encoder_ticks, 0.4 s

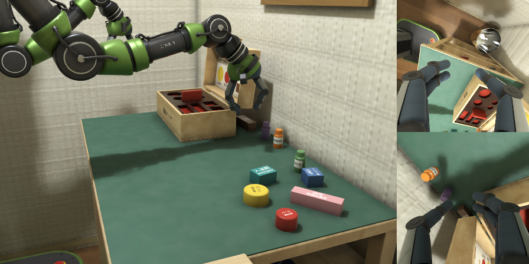R joints -5 28 75 -16 -57 -145, 735 -174 110, 18 11 -98, -91 39 -12, 36, tips 0 -27 145, 12 26 146, -12 25 146. L joints 8 -2 133 -6 -91 -173, 458 282 192, 0 0 -100, 96 29 0, 45, tips 0 32 145, 12 -31 146, -12 -31 146. Torso joints 634. Base. Camera 263 -1071 397, 32 88 -34, 94 -34 0
1989,2363,2904,1865,1394,394,36,0,-27,145,12,26,146,-12,25,146,2135,2029,3559,1982,1010,84,45,0,32,145,12,-31,146,-12,-31,146,634,0,0,2048

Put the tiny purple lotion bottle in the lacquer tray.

1999,2432,2748,1886,1498,371,35,0,-28,146,12,26,147,-12,26,147,2135,2029,3559,1982,1010,83,45,0,32,145,12,-31,146,-12,-31,146,634,0,0,2048
